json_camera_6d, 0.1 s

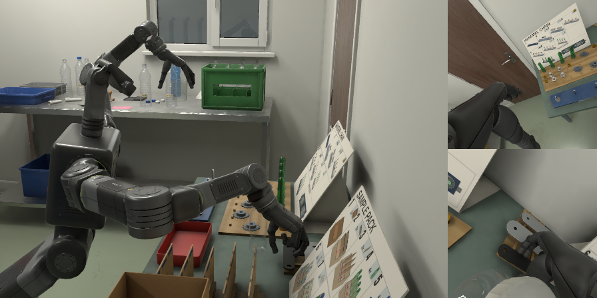R 163 267 1225, -3 96 28, 99 7 -12, 38, tips 15 21 124, 24 73 125, 6 74 125, -10 40 66, -21 39 60. L -180 -238 1734, -1 96 27, -99 3 -13, 96, tips 15 12 123, 21 -106 124, 4 -106 125, -13 -107 122, -28 -104 102. Base. Camera 1475, 1 -96 -27
{"right": {"position": [0.163, 0.267, 1.225], "rotation": [0.131, -0.271, 0.954, 0.991, 0.069, -0.116], "gripper": 0.038, "thumb": [0.015, 0.021, 0.124], "index": [0.024, 0.073, 0.125], "middle": [0.006, 0.074, 0.125], "ring": [-0.010, 0.040, 0.066], "little": [-0.021, 0.039, 0.060]}, "left": {"position": [-0.180, -0.238, 1.734], "rotation": [0.128, 0.268, -0.955, -0.992, 0.028, -0.125], "gripper": 0.096, "thumb": [0.015, 0.012, 0.123], "index": [0.021, -0.106, 0.124], "middle": [0.004, -0.106, 0.125], "ring": [-0.013, -0.107, 0.122], "little": [-0.028, -0.104, 0.102]}, "base": [0.000, 0.000, 0.000]}

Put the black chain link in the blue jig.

{"right": {"position": [0.165, 0.266, 1.224], "rotation": [0.131, -0.271, 0.954, 0.991, 0.073, -0.116], "gripper": 0.038, "thumb": [0.015, 0.021, 0.124], "index": [0.023, 0.073, 0.126], "middle": [0.007, 0.072, 0.126], "ring": [-0.010, 0.041, 0.066], "little": [-0.022, 0.039, 0.060]}, "left": {"position": [-0.180, -0.238, 1.734], "rotation": [0.128, 0.267, -0.955, -0.992, 0.029, -0.125], "gripper": 0.096, "thumb": [0.015, 0.012, 0.123], "index": [0.021, -0.106, 0.124], "middle": [0.004, -0.106, 0.125], "ring": [-0.013, -0.107, 0.122], "little": [-0.028, -0.104, 0.102]}, "base": [0.000, 0.000, 0.000]}
